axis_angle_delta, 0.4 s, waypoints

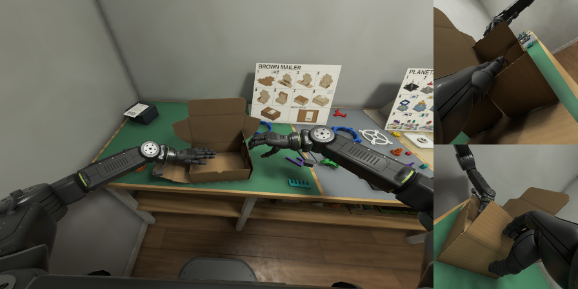R 492 -140 104, 11 55 -83, 15 81 56, 53, tips 13 6 105, 17 71 105, 3 74 105, -10 73 102, -23 74 92. L 474 90 12, -1 -47 -88, -28 85 -45, 25, tips 48 -87 62, 23 -120 81, 4 -129 86, -15 -122 82, -34 -103 72. Base. Head 2 47. Camera 131 2 526, 68 3 -73, 4 -100 0

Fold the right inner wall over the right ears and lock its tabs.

right position: -0.7 4.8 -4.8; rotation: -0.21 0.25 0.94 7.3; gripper: 5.4; thumb: 0.0 0.0 0.0; index: 0.0 0.1 0.0; middle: 0.0 -0.1 0.0; ring: 0.0 0.0 0.0; little: 0.0 0.0 0.0
left position: -0.3 -0.1 -0.9; rotation: -0.98 -0.17 0.12 0.8; gripper: 2.7; thumb: 0.4 0.2 0.0; index: 0.0 0.0 0.0; middle: 0.0 0.0 0.0; ring: 0.0 0.0 0.0; little: 0.0 0.2 0.0
base: 0.0 0.0 0.0
